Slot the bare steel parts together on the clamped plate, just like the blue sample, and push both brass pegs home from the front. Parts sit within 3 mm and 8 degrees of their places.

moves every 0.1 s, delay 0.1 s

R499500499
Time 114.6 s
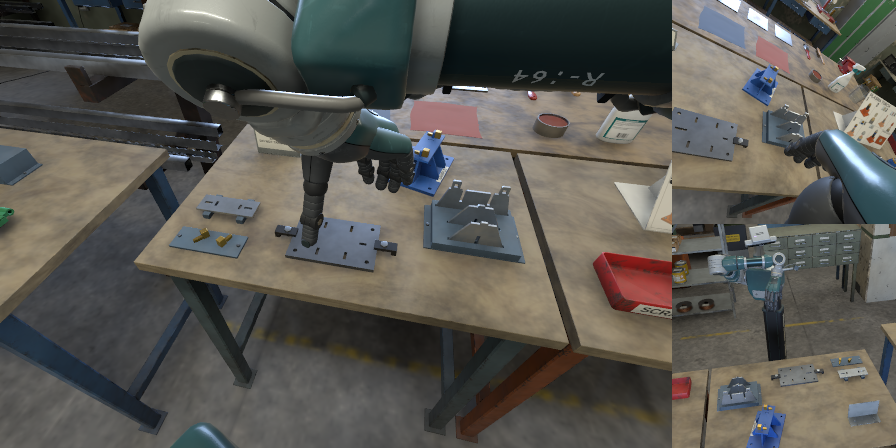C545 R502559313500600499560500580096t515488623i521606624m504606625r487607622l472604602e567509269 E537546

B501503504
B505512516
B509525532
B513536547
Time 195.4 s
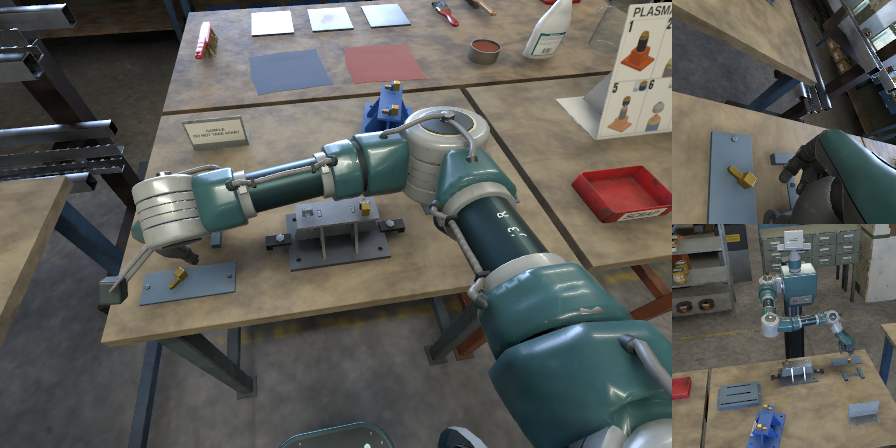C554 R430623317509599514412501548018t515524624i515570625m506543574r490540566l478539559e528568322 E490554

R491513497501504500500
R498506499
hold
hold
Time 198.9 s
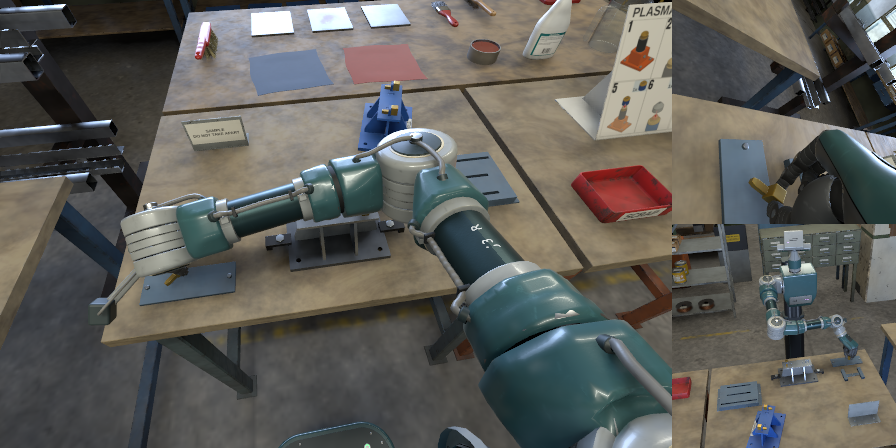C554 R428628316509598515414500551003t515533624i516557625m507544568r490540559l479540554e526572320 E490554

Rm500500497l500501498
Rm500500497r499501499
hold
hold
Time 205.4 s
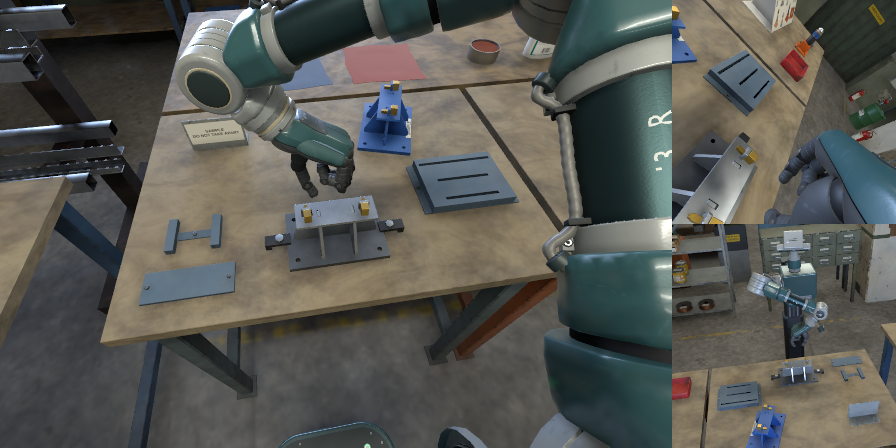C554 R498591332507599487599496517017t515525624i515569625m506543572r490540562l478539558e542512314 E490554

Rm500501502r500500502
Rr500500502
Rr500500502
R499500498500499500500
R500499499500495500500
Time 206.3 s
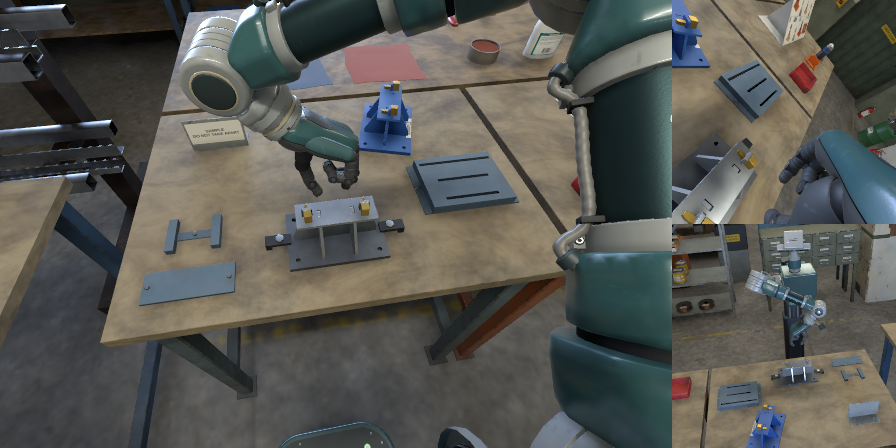C554 R500590333510599487590496543017t515525624i515569625m506544574r490540566l479539559e546510312 E490554

R505498501499464501500e523493493
R505498501499463501500e527493492
R505497501499463500500e531497492
R505497501499463500500e535500491
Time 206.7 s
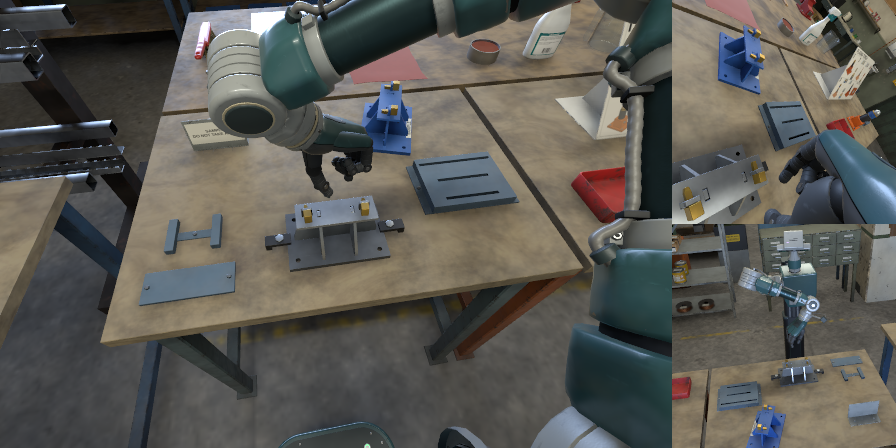C554 R502590334515599491560499580017t515525624i515569625m506544574r490540566l479539559e557508309 E490554

R505497501499463500500e539503490
R506498500499463501500e543507488
R506499501499463501500e546511486
R506501501499463501500e547516485
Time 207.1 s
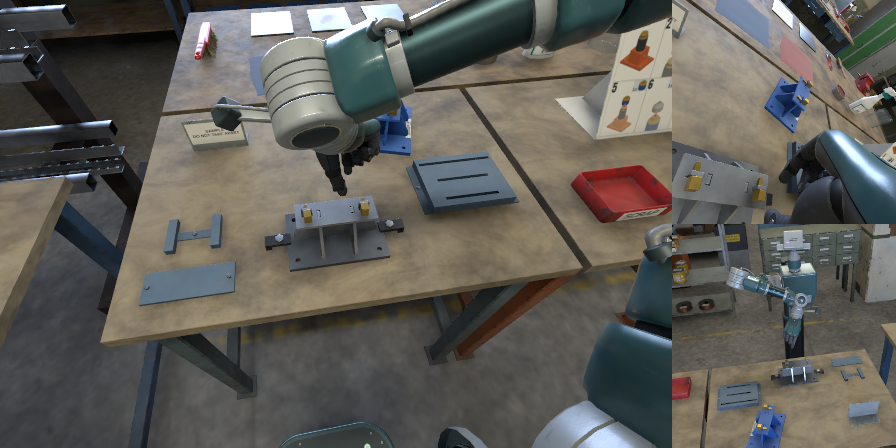C554 R505589335517598497508502600017t515525624i515569625m506544574r490540566l479539559e575510304 E490554

R506505501499463502500e546521484
R507509501498463502500e545525482
R507512502498463502500e541527482
R507513502497463503500e535527483
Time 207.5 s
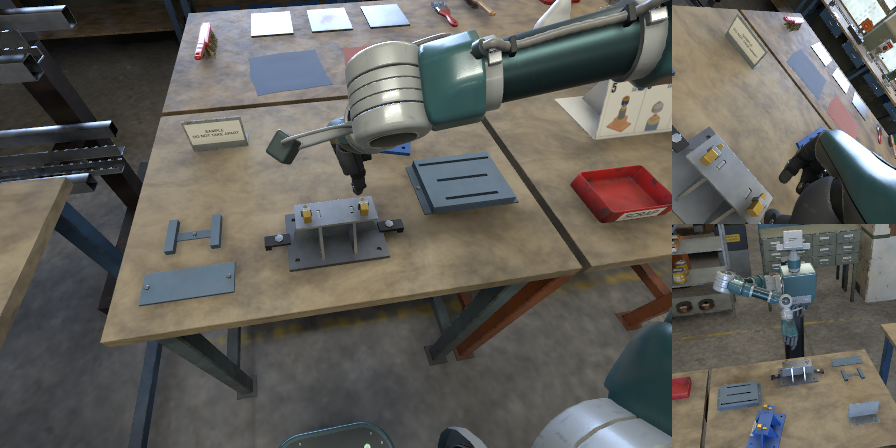C554 R508592337515599502454505589017t515525624i515569625m506544574r490540566l479539559e592520297 E490554

R507513502497464503500
R507513503497465503500
R506513503497466503500e517529494
R506513503498466503500e513538499
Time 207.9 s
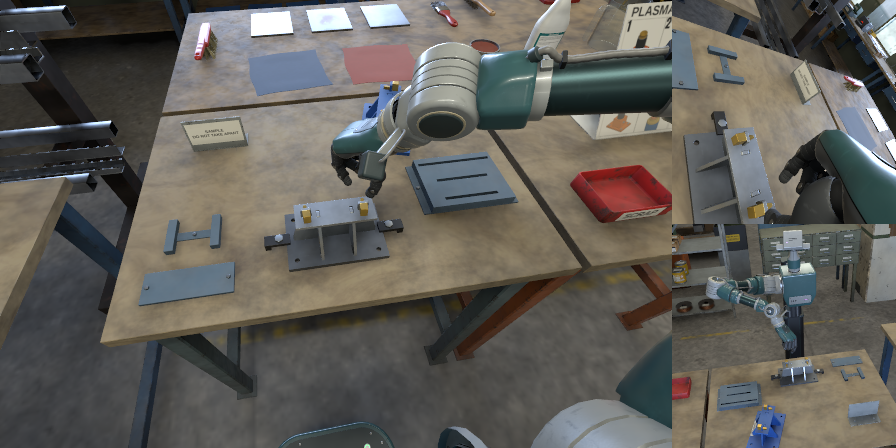C554 R510598338509600503415506552017t515525624i515569625m506544574r490540566l479539559e602531293 E490554

R507513503498465502500e508536503
R507513502497467502500e500524507
R505512502497470502500
R503510501499476502500
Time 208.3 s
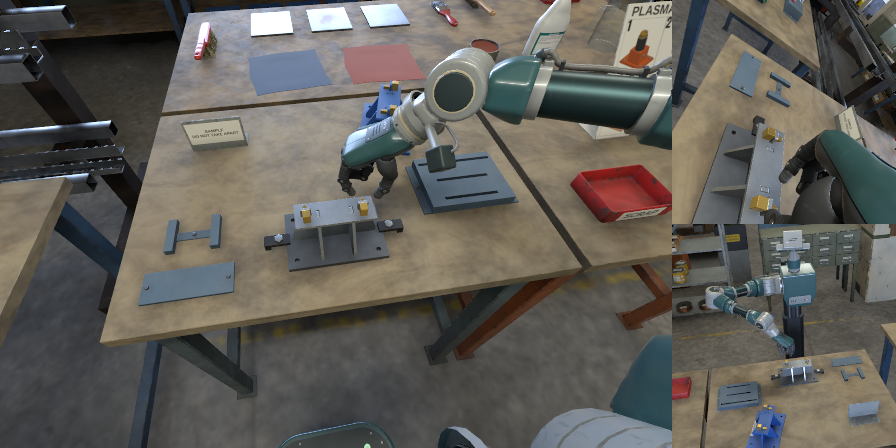C554 R513605339503600500400503499017t515525624i515569625m506544574r490540566l479539559e602542296 E490554

R502507500499484501500
R501503499500492500500
hold
R499499499500500500500
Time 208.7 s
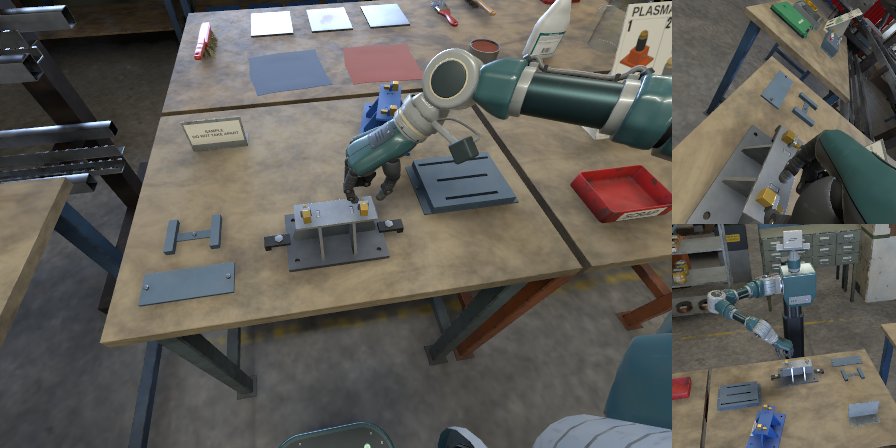C554 R514607339501600500401501484017t515525624i515569625m506544574r490540566l479539559e601544298 E490554

hold
hold
R499503499
R498507499
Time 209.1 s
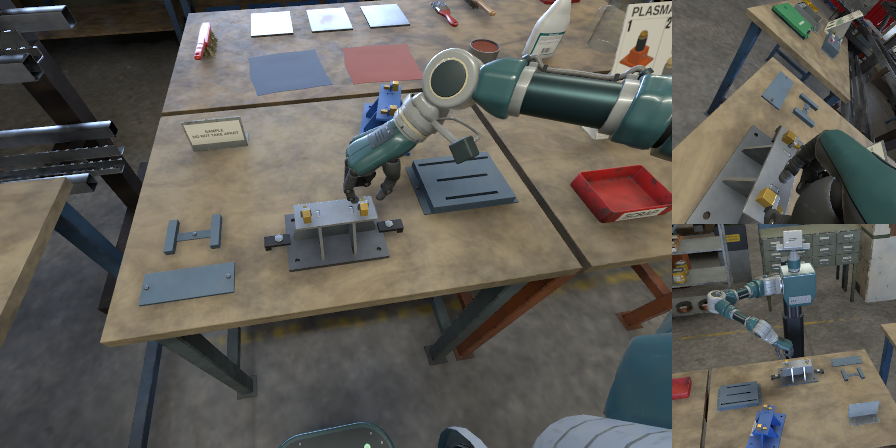C554 R514607339501600500401501484017t515525624i515569625m506544574r490540566l479539559e601545298 E490554

R498511499499499499500
R498515500
R498514500
R499510499
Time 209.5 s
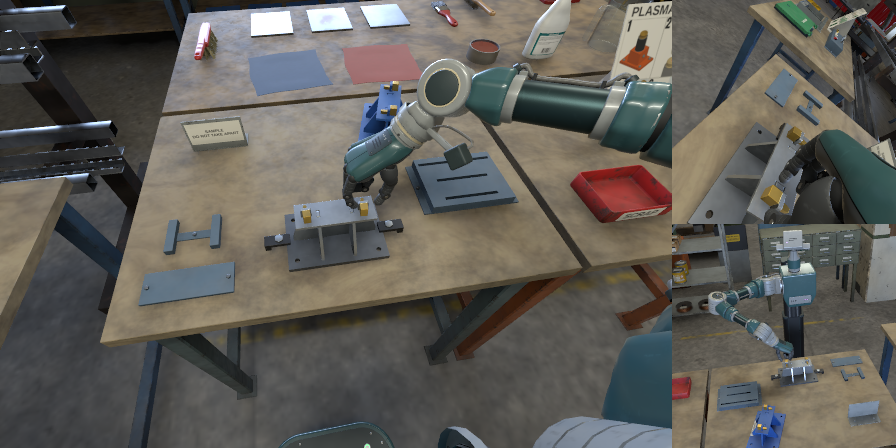C554 R514612340502600499401502483017t515525624i515569625m506544574r490540566l479539559e599547299 E490554

R499505498
hold
hold
hold
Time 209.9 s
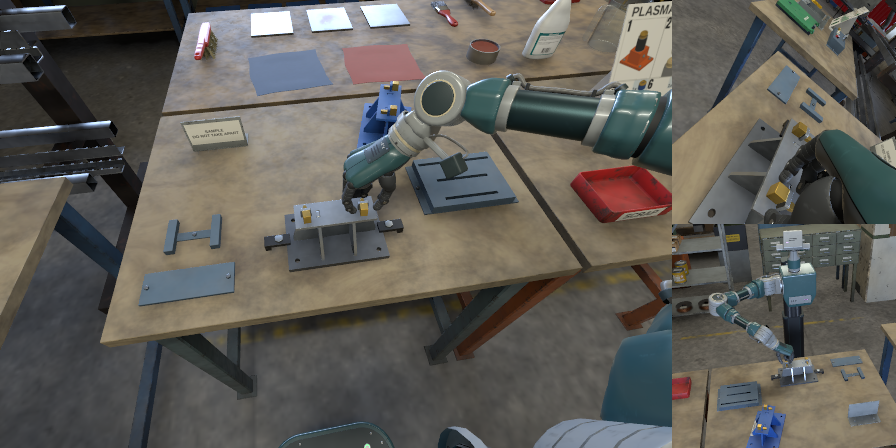C554 R513614340502600499401502483017t515525624i515569625m506544574r490540566l479539559e599547300 E490554

Rt500503500i500496500
hold
Ri500496500
Rt500503500i500496500
Ri500496500
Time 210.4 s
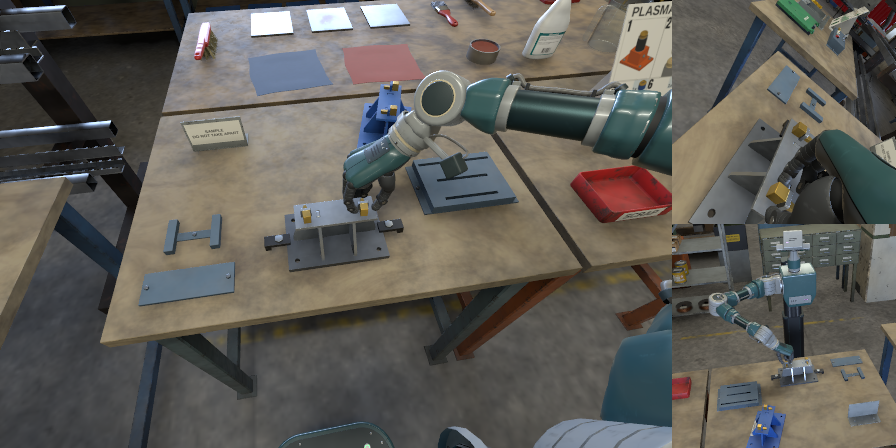C554 R513614340502600499401502483012t515528624i515565625m506544574r490540566l479539559e599547300 E490554

Rt500503501i500495500
Rt500503501i500495500
Rt500504500i501495500
Rt500505500i500501500
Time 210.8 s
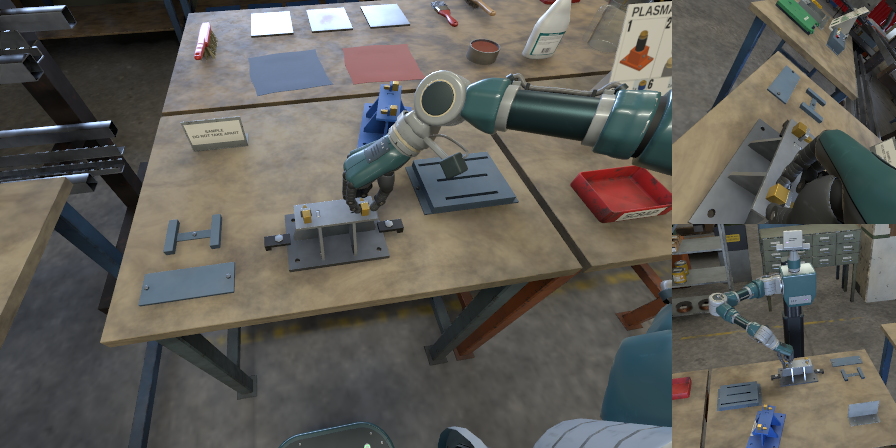C554 R513614340502600499401502483005t515532625i516560626m506544574r490540566l479539559e599547300 E490554

Rt500505500i500501500
Rt500501499i500497499
Rt500503499i501491498m500500499r500500499
Rt501507498i502488497m500500497r500500497l500500497
